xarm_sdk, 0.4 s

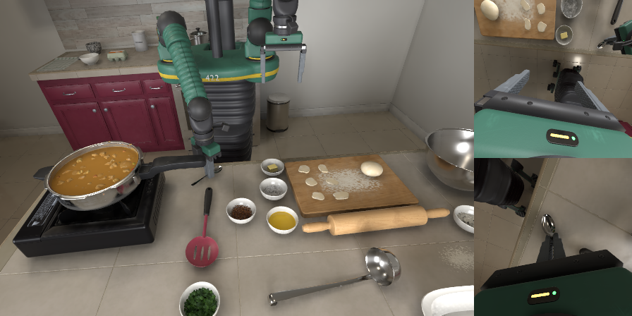R 557 26 12, 0 0 -100, 69 72 0, 5. L 392 278 302, 0 0 -100, 0 -100 0, 110. Base. Camera 1267 225 626, -79 -11 -60, -9 99 -5
right.set_servo_cartesian([556.8, 25.5, 12.0, 180.0, 0.0, 136.4])
right.set_gripper_position(40)
left.set_servo_cartesian([392.2, 278.2, 302.0, 180.0, 0.0, 0.0])
left.set_gripper_position(850)
base.move(0.0, 0.0, 0.0)

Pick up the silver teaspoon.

right.set_servo_cartesian([557.8, 26.5, 22.1, 180.1, 0.0, 144.1])
right.set_gripper_position(1)
left.set_servo_cartesian([395.2, 279.0, 301.0, 180.0, 0.1, 0.0])
base.move(0.1, 0.0, 0.0)
